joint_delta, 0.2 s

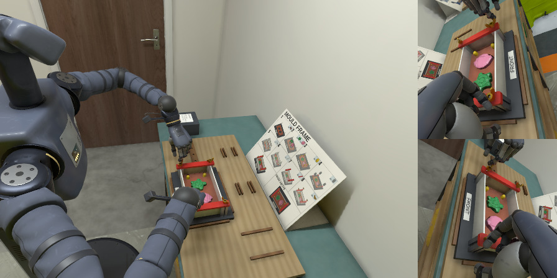R joints 81 61 -96 120 85 -44 -11, 437 -144 112, 1 0 -100, 36 93 0, 15, tips 14 24 124, 15 64 124, 6 44 74, -10 40 65, -22 39 60. L joints 62 57 -73 118 80 -54 -11, 449 136 110, -1 0 -100, -39 92 0, 14, tips 15 -24 124, 16 -62 123, 7 -43 74, -10 -40 66, -21 -39 60. Torso joints 709. Base. Camera 328 -667 847, 23 75 -62, 97 -24 7

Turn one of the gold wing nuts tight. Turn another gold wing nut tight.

R498489501497516497473501t500500500i501502501m500500499r500500500l500500499 L502491500496473499540503t500500500i498493502m500500499r500500499l500501499 B500500500
